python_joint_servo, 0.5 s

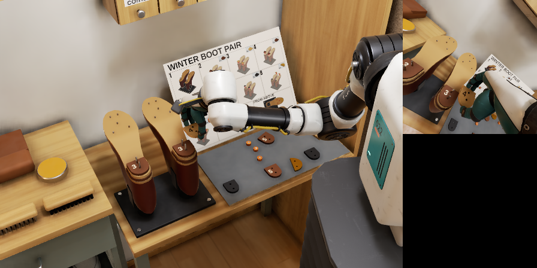R joints -3 31 120 -4 -102 68, 369 -429 1000, 1 0 -100, 45 -90 0, 47, tips 16 16 124, 24 78 126, 6 78 125, -10 42 60, -22 40 55. Torso joints 459. Base. Camera 368 581 1912, -1 -73 -68, -100 6 -4
arm.servo_j([-0.049, 0.542, 2.099, -0.063, -1.777, 1.195])
arm.gripper.move(0.047)
arm.move_thumb(0.016, 0.016, 0.124)
arm.move_index(0.024, 0.078, 0.126)
arm.move_middle(0.006, 0.078, 0.125)
arm.move_ring(-0.010, 0.042, 0.060)
arm.move_little(-0.022, 0.040, 0.055)
torso.move(0.459)
base.move(0.000, 0.000, 0.000)

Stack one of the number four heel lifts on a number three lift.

arm.servo_j([0.105, 0.345, 1.962, -0.249, -1.792, 1.076])
arm.gripper.move(0.032)
arm.move_thumb(0.016, 0.021, 0.124)
arm.move_index(0.024, 0.076, 0.125)
arm.move_middle(0.006, 0.075, 0.125)
arm.move_ring(-0.010, 0.041, 0.060)
arm.move_little(-0.021, 0.040, 0.055)
